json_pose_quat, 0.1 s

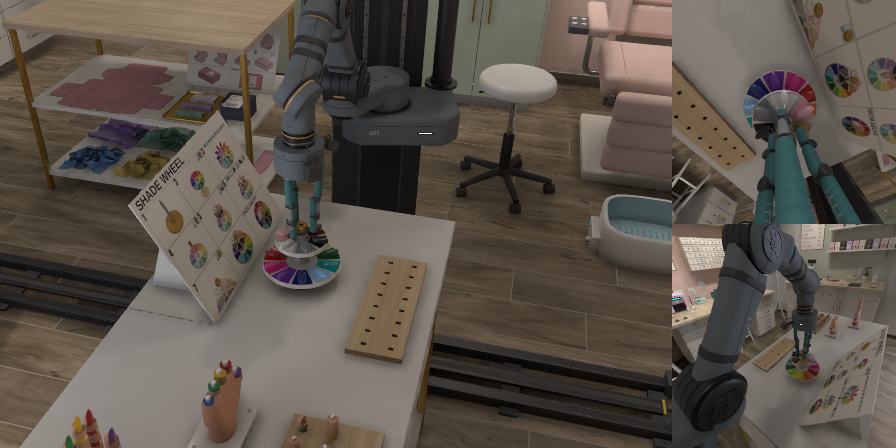R 543 -197 137, 0 0 -100, -4 -100 0, 37. Base. Camera 1769 -139 985, -82 1 -57, 1 100 1
{"arm": {"position": [0.543, -0.197, 0.137], "rotation": [0.000, -1.000, 0.022, 0.002], "gripper": 0.037}, "base": [0.000, 0.000, 0.000]}

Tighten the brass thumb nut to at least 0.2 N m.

{"arm": {"position": [0.543, -0.198, 0.137], "rotation": [-0.001, -0.977, -0.212, 0.001]}}
